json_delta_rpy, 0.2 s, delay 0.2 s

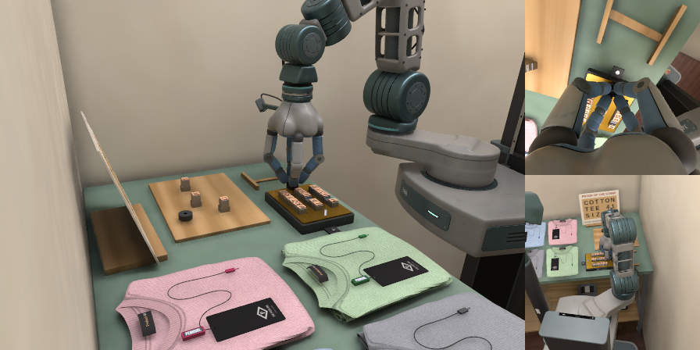R 442 -15 54, 0 0 -100, -99 16 0, 14, tips 0 -16 158, 16 0 158, 0 16 158, -16 0 158. Base. Camera 650 702 353, -18 -91 -37, -98 19 2

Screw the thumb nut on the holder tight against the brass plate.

{"arm": {"position": {"x": -0.2, "y": -0.1, "z": -0.8}}}
